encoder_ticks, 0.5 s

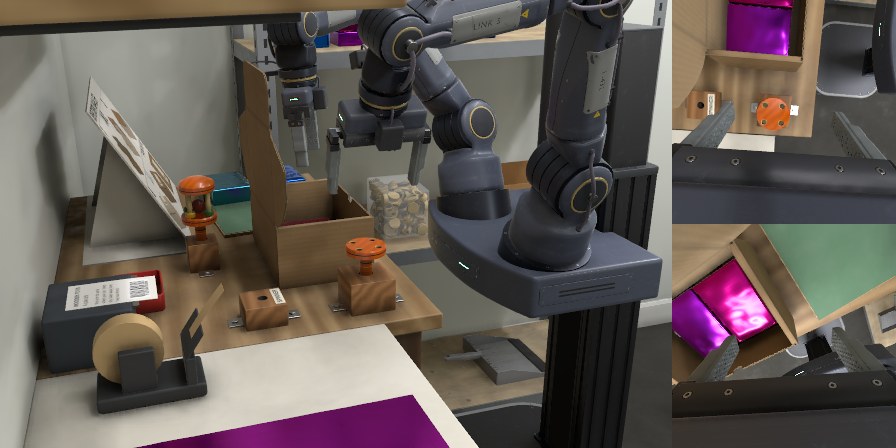R joints -15 35 25 77 -26 87 68, 455 -26 158, -8 2 -100, -40 -91 2, 106. L joints 5 11 -6 83 1 85 -101, 435 288 189, 0 -35 -94, -100 0 0, 110. Torso joints 464. Base. Camera 747 1219 479, -25 -91 -34, -96 27 -3
1873,2449,2328,2925,1753,3037,2819,106,2103,2178,1985,2997,2062,3016,904,110,464,0,0,2048

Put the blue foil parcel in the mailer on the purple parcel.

1950,2343,2259,3017,1779,2984,2927,106,2103,2178,1985,2997,2061,3016,905,110,464,0,0,2048
